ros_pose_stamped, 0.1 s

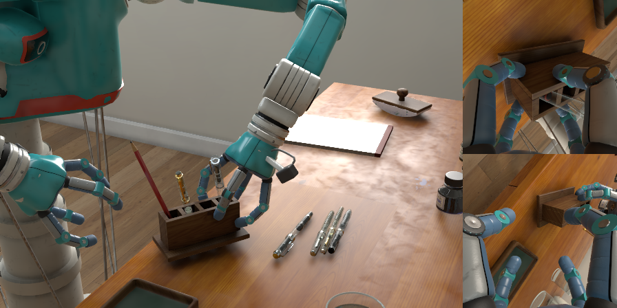R 406 122 102, -14 72 -68, 61 60 52, 71, tips 0 -42 123, 42 0 123, 0 42 123, -42 0 123. L 386 313 55, 10 -55 -83, 81 -43 39, 44, tips 0 27 122, 29 0 123, 0 -30 123, -32 0 122. Camera 1190 103 555, -87 24 -44, 28 96 -2
right_pose: {position: {x: 0.4062, y: 0.1217, z: 0.1016}, orientation: {x: -0.271, y: -0.876, z: -0.353, w: 0.189}}
right_gripper: {position: 0.0707}
right_thumb: {thumb_x: 0.0000, thumb_y: -0.0422, thumb_z: 0.1226}
right_index: {index_x: 0.0420, index_y: 0.0000, index_z: 0.1227}
right_middle: {middle_x: 0.0000, middle_y: 0.0419, middle_z: 0.1231}
right_ring: {ring_x: -0.0418, ring_y: 0.0000, ring_z: 0.1228}
left_pose: {position: {x: 0.3860, y: 0.3134, z: 0.0546}, orientation: {x: 0.842, y: 0.454, z: -0.087, w: 0.277}}
left_gripper: {position: 0.0438}
left_thumb: {thumb_x: 0.0000, thumb_y: 0.0274, thumb_z: 0.1223}
left_index: {index_x: 0.0294, index_y: 0.0000, index_z: 0.1225}
left_middle: {middle_x: 0.0000, middle_y: -0.0298, middle_z: 0.1229}
left_ring: {ring_x: -0.0317, ring_y: 0.0000, ring_z: 0.1224}

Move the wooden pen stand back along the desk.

right_pose: {position: {x: 0.4060, y: 0.1215, z: 0.1017}, orientation: {x: -0.271, y: -0.876, z: -0.353, w: 0.188}}
right_gripper: {position: 0.0713}
right_thumb: {thumb_x: 0.0000, thumb_y: -0.0432, thumb_z: 0.1226}
right_index: {index_x: 0.0421, index_y: 0.0000, index_z: 0.1227}
right_middle: {middle_x: 0.0000, middle_y: 0.0421, middle_z: 0.1232}
right_ring: {ring_x: -0.0421, ring_y: 0.0000, ring_z: 0.1229}
left_pose: {position: {x: 0.3797, y: 0.3289, z: 0.0766}, orientation: {x: 0.854, y: 0.431, z: -0.095, w: 0.276}}
left_gripper: {position: 0.0290}
left_thumb: {thumb_x: 0.0000, thumb_y: 0.0027, thumb_z: 0.1094}
left_index: {index_x: -0.0065, index_y: 0.0000, index_z: 0.1015}
left_middle: {middle_x: 0.0000, middle_y: 0.0073, middle_z: 0.1006}
left_ring: {ring_x: 0.0059, ring_y: 0.0000, ring_z: 0.1016}
